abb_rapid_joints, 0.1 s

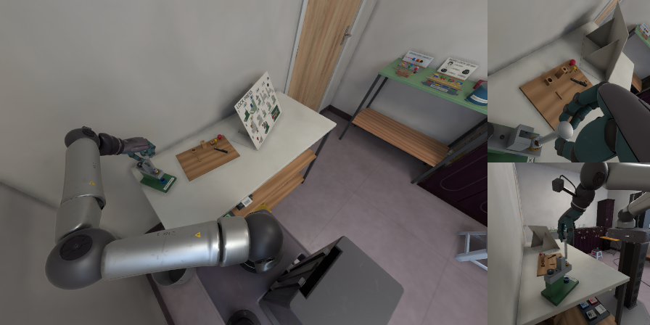R joints -60 74 -82 71 36 74 74, 619 122 226, 2 -3 -100, 22 -97 3, 19, tips 15 30 124, 24 64 125, 6 63 124, -10 43 57, -22 42 51. Torso joints 728. Base. Camera -1 108 805, 46 -39 -80, -65 -76 0
MoveAbsJ [-60.2,73.6,-82.3,71.2,35.6,73.9,73.7], vmax, fine, tool0;
g_MoveTo 18.7;
Set_thumb [15.2,29.8,124.1];
Set_index [24.0,64.1,125.4];
Set_middle [5.6,63.0,124.2];
Set_ring [-10.1,42.7,56.7];
Set_little [-21.8,41.7,51.3];
Set_torso [728.0];
Set_base [0.0,0.0,0.0];

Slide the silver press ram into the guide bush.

MoveAbsJ [-60.2,73.8,-82.3,71.3,35.6,73.6,73.9], vmax, fine, tool0;
g_MoveTo 4.1;
Set_thumb [16.2,39.9,121.1];
Set_index [22.7,57.0,123.3];
Set_middle [5.5,58.4,122.5];
Set_ring [-10.1,43.2,56.1];
Set_little [-21.4,41.7,51.2];
Set_base [0.0,0.1,0.0];
